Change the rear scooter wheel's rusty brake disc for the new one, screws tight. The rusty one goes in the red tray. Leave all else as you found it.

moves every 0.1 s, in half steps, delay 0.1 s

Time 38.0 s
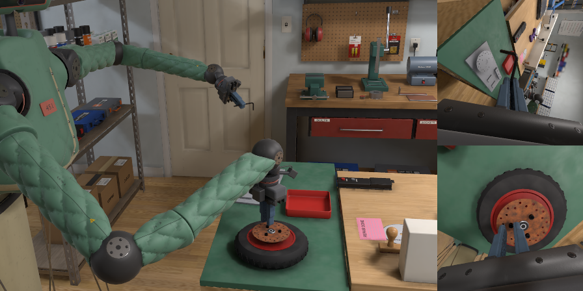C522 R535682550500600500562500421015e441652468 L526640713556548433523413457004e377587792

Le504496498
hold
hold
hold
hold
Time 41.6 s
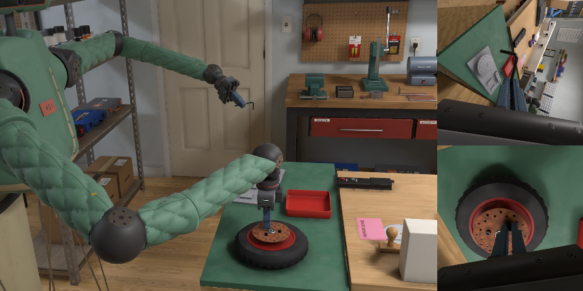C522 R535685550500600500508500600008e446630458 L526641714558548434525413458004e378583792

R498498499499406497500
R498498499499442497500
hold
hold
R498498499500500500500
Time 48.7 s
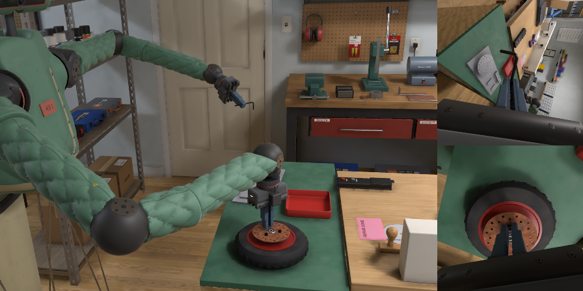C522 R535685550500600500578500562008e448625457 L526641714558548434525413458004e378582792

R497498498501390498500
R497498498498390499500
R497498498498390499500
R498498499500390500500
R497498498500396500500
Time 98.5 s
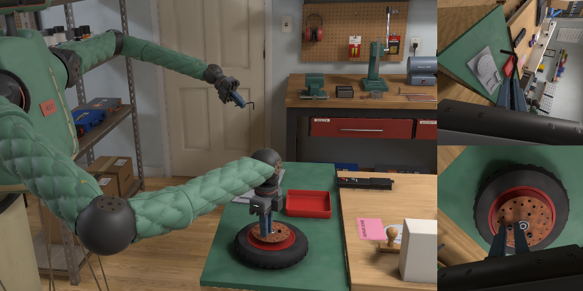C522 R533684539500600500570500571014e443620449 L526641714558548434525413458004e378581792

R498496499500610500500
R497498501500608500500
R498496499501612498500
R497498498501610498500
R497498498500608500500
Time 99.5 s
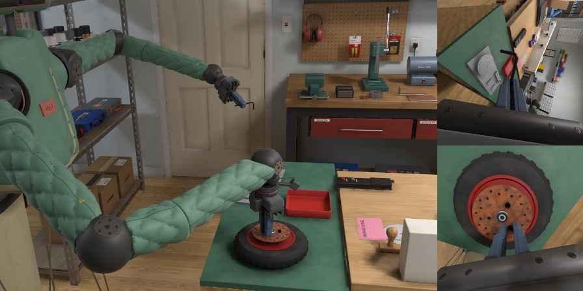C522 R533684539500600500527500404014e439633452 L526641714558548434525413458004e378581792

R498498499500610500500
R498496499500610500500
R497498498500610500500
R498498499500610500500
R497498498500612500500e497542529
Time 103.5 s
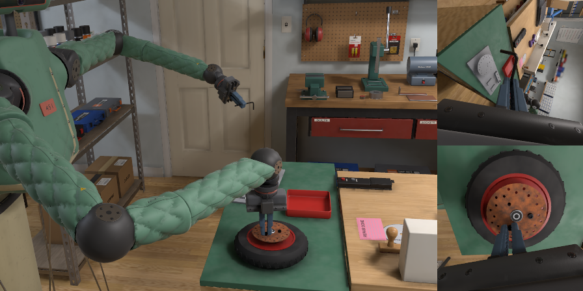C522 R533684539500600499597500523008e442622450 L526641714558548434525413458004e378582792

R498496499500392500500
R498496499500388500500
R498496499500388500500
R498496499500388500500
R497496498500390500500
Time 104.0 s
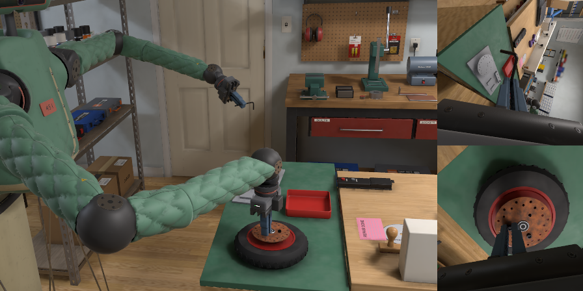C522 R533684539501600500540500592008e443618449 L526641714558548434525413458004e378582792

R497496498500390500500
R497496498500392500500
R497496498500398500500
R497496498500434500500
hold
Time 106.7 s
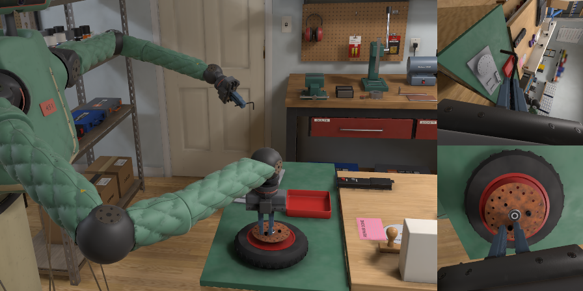C522 R533684539500600500594500466015e441627451 L526641714558548434525413458004e378582792

R497498498500608500500
R497496498500612500500
R497498498500608500500
R498498499500610500500
R498498499500610500500
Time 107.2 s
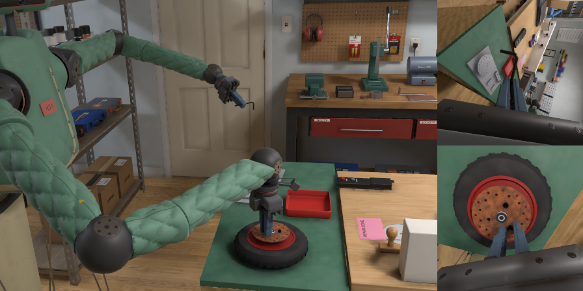C522 R533684539500600500529500404015e440633452 L526641714558548434525413458004e378582792

R498498499500610500500
R497498498500612500500
R497496498499608497500
R497498498500610500500
R498498499500610500500
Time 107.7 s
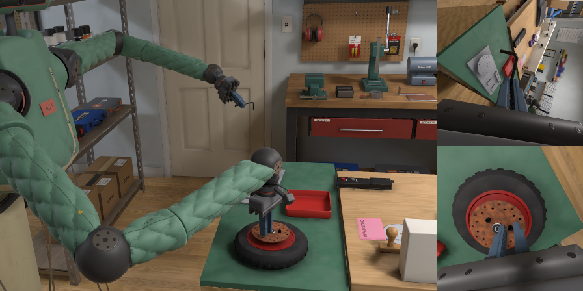C522 R533684539500600500432500427015e437641455 L526641714558548434525413458004e378582792

R498498499500612500500
R498498499500602500500
R497498498500564500500
R497498498500522500500
hold
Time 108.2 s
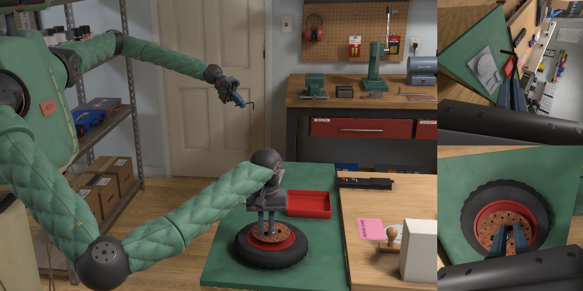C522 R533684539500600500400500507015e435649459 L526641714558548434525413458004e378582792

R498496499500500500485
hold
hold
hold
R498498499501492498500
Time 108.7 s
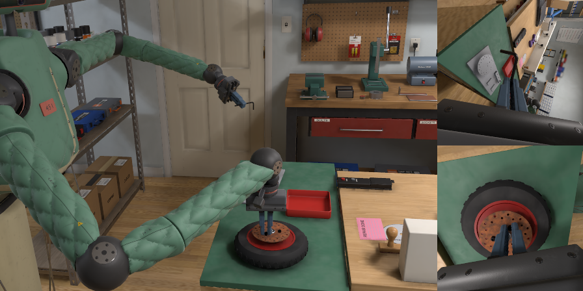C522 R533684539500600500400500509008e436649460 L526641714558548434525413458004e378582792

R498498499500452500500
R498498499500412500500
R498498499500394500500
R497498498500392500500
R497498498500390500500
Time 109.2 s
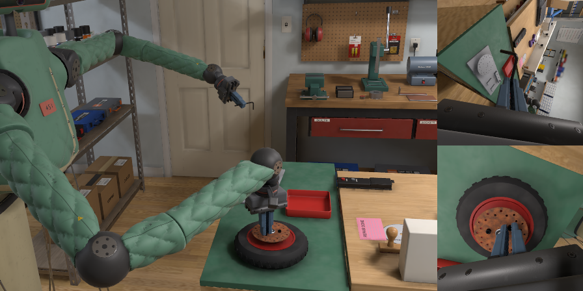C522 R533684539500600500415500447008e438642456 L526640714558548434525413458004e378582792

R498498499500390500500
R498498499501388498500
R498498499501390498500
R498498499500390500500
R498498499500392500500
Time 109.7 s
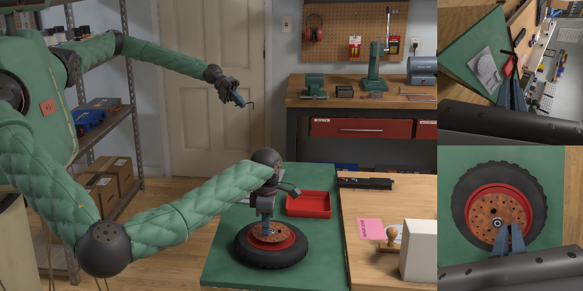C522 R533684539500600500494500400008e439635453 L526640714558548434525413458004e378582792

R498498499500392500500
R498498499500390500500
R498498499501392498500
R498498499501390498500
R498498499500390500500
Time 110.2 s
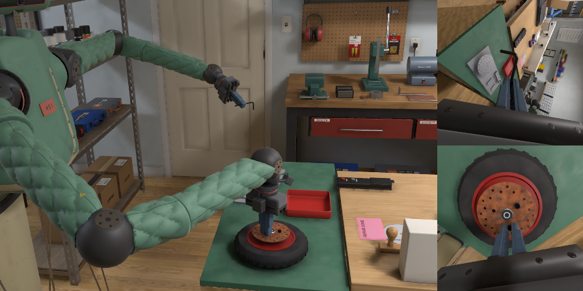C522 R533684539500600500582500443008e441627451 L526641714558548434525413458004e378582792

R498498499500392500500
R498498499500392500500
R498498499500390500500
R498498499500392500500
R498498499500392500500
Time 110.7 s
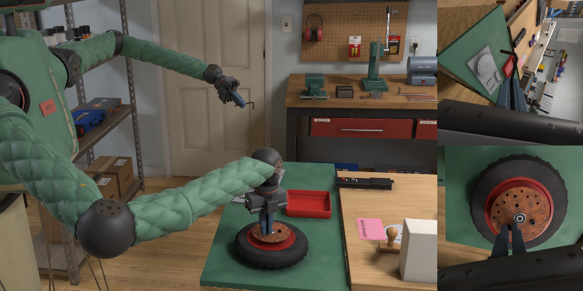C522 R533684539500600500590500543008e443621449 L526641714558548434525413458004e378582792

R498496499500388500500
R498496499500388500500
R498496499500388500500
R498494499500390500500
R497494498500390500500
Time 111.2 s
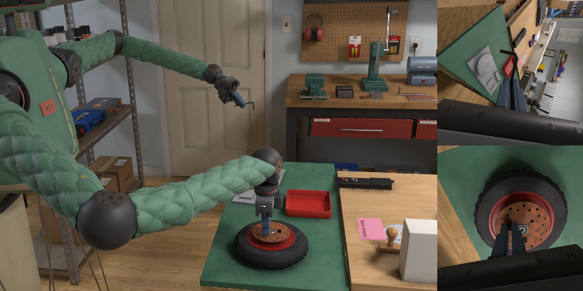C522 R533684539500600500509500600008e444615449 L526641714558548434525413458004e378582792

R497494498500400500500
R497496498500436500500
hold
hold
R499496497501500498500
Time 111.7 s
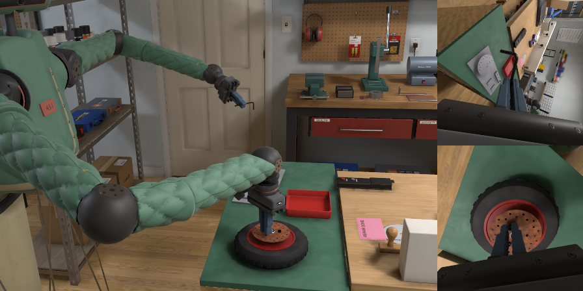C522 R533683539500600500443500582008e445612448 L526641714558548434525413458004e378582792

hold
R497498498500500500500
R497498498
R498490499
R498482499
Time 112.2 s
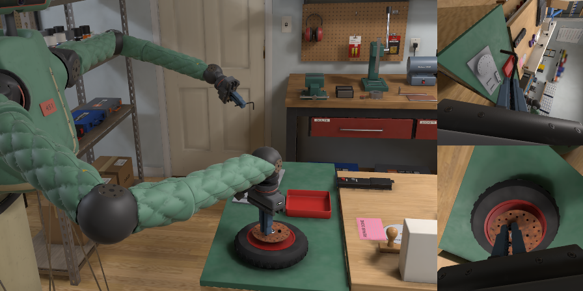C522 R533683539500600500443500582008e445612448 L526641714558548434525413458004e378582792

R498474499
R497466501500502500500
R499460519500516500500
R503460543500532500500
R506468571500538500500
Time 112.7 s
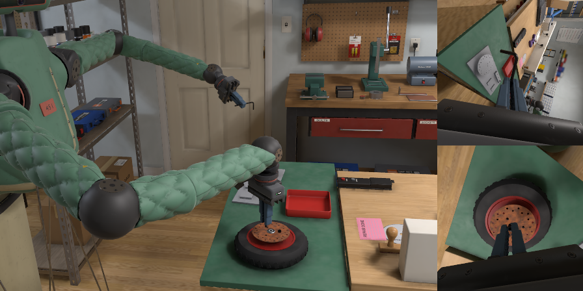C522 R533674544500600500453500588008e448609450 L526640714558548434525413458004e378582792

R507478587500538500500
R507484594500538500500
R508488596501538498500
R507494598501538498500 L484492502
R506496595501538498500
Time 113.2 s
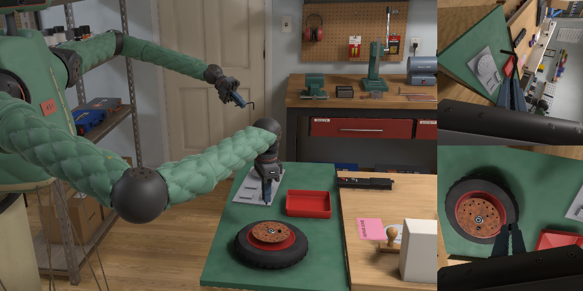C522 R536671567500600500484500599008e457611464 L527641714558548434525413458004e378582792

R508500596501538498500
R509504599501538498500
R507506598500538500500
R508508596500538500500
R508514596501538498500
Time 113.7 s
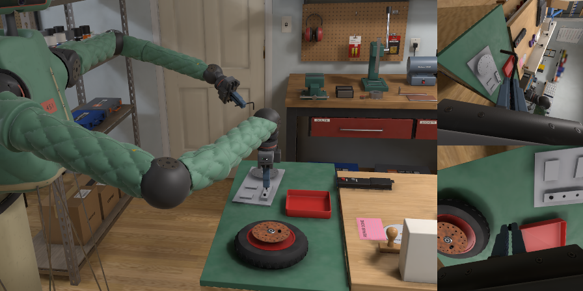C522 R539673597500600499524501597008e470615490 L527641714558548434525413458004e378582792

R507518594501538498500
R507524594501538498500
R505530590501538498500
R505536580501538498500e510538598
R505540568501538498500
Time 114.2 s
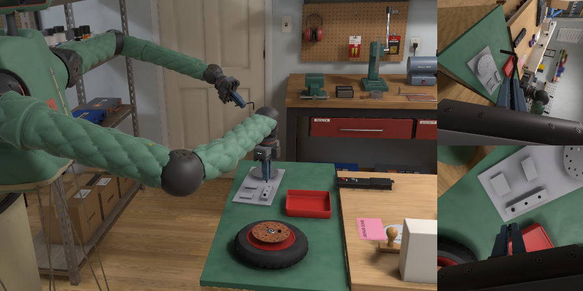C522 R541680620500600499554500584008e474620509 L527641714558548434525413458004e378581792

R503544550501538498500
R502540530501538498500
R498532513503538499500
R498524503500536500500
R497510501500522500500
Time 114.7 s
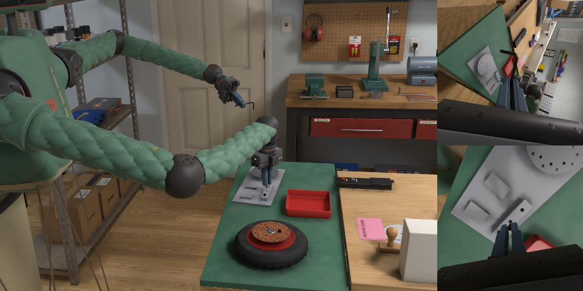C522 R542691630500600500581500559008e474628522 L526641714558548434525413458004e378581792

hold
hold
R498498499
R499502497
R499506497
R498506496
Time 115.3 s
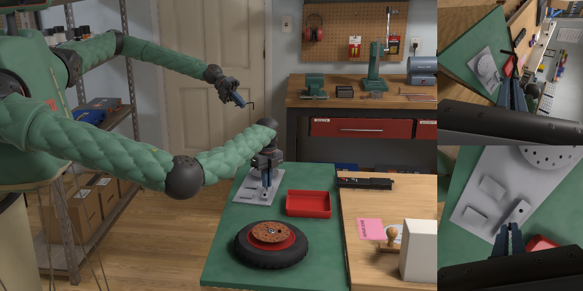C522 R542693630500600500584500554008e473630523 L526641714558548434525413458004e378581792

R497508498
R497510498
R497508498
R498504499
hold
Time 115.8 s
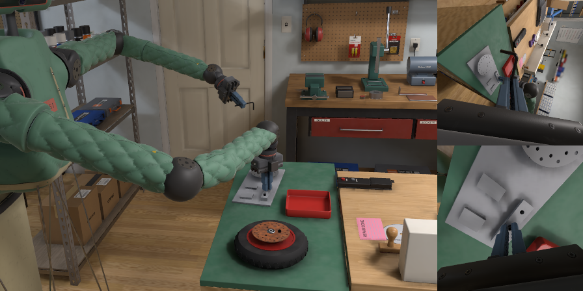C522 R542696630500600500584500554008e473631524 L526641714558548434525413458004e378581792

hold
hold
L483492503
R497496498500500500510
R497496498500500500507
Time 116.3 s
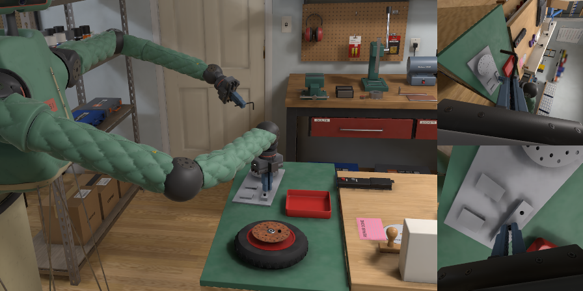C522 R542696630500600500584500554015e473631524 L526640714558548434525413458004e379579792

hold
hold
hold
R498488499
R498478496500504500500
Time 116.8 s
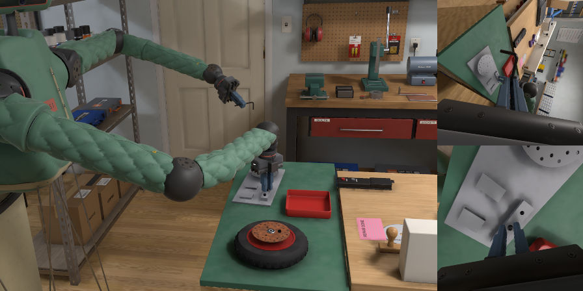C522 R542695631500600500584500554015e473631524 L526641714558548434525413458004e379580792

R498464489500516500500
R497454476500530500500
R497446450501538498500
R499444422501540498500
R498452405502538501500e489498437
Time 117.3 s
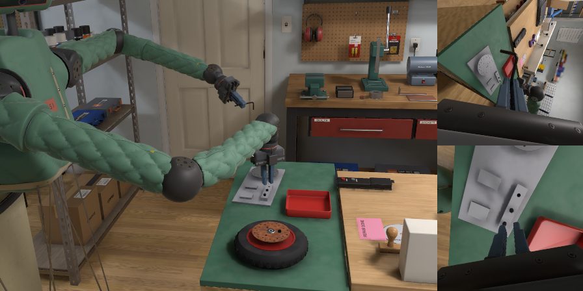C522 R542685623501600500594499533015e473628517 L526641714558548434525413458004e379579792

R498458398502538501500e485502435
R498468395499538502500e481502435 L485494504
R499472394499538502500
R499478394500538500500
R499482394500538500500
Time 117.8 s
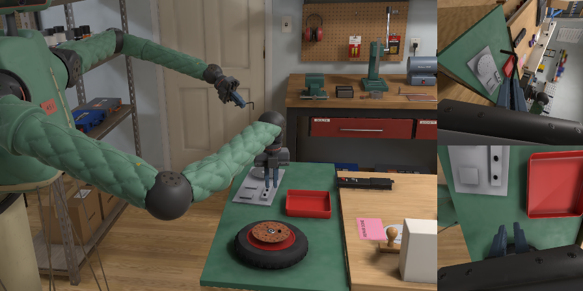C522 R542676594500600500600500497015e468627494 L526641714558548434525413458004e379579792

R498486391500538500500
R497490388500538500500
R497496388499538502500
R499498394500538500500
R499506396500538500500
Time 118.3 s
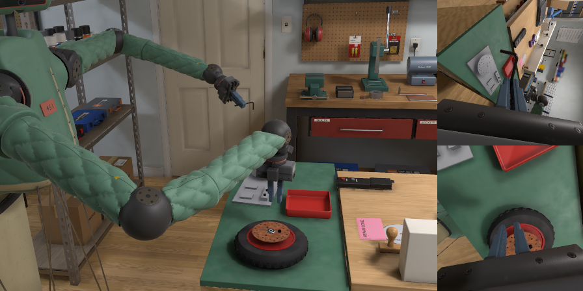C522 R543674565500600500592500462015e458627473 L526641714558548434525413458004e378580792

R498514402500538500500
R498520424500538500500
R498524441500538500500e480522487
R498526463500538500500e489526502
R499524483500534500500
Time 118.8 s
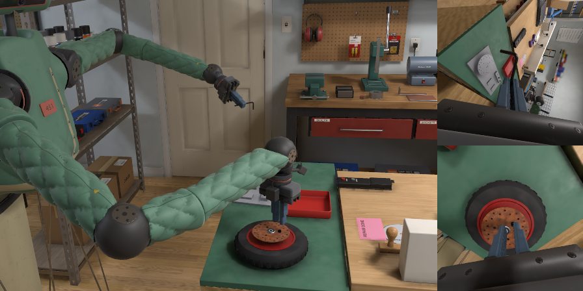C522 R543680543500600500569500428015e447631459 L526641714558548434525413458004e378580792

R499512494500522500500
hold
hold
R497502498
R496508499
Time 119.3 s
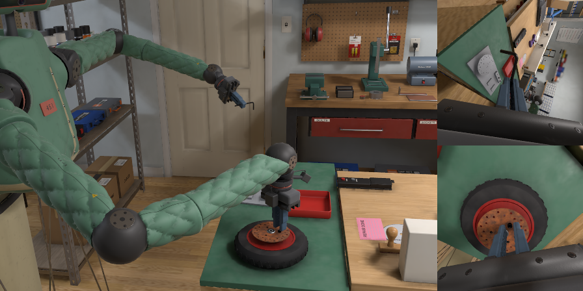C522 R543682543500600500562500422015e446632460 L526641714558548434525413458004e378580792

R496510499498500499500
R498506499
R498502499
hold
R497498498500500500485
